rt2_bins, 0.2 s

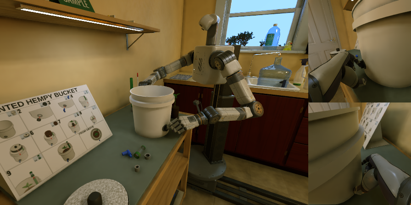R 587 241 75, -28 62 -73, 91 41 0, 55, tips 6 0 124, 12 95 125, 6 44 68, -10 41 61, -22 40 55. L 461 420 54, 66 -28 -70, -73 -46 -50, 25, tips 15 -17 124, 19 -70 125, 6 -44 74, -10 -40 66, -21 -39 60. Base. Camera 682 1088 456, -18 -92 -34, -98 19 1

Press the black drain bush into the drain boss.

0 130 126 128 128 128 128 149 128 130 127 128 127 128 128 128 130 128 128 129 128 128 128 127 131 128 128 128 128 187 128 128 128 127 125 129 128 128 128 128 128 128 128 128 128 128 128 128
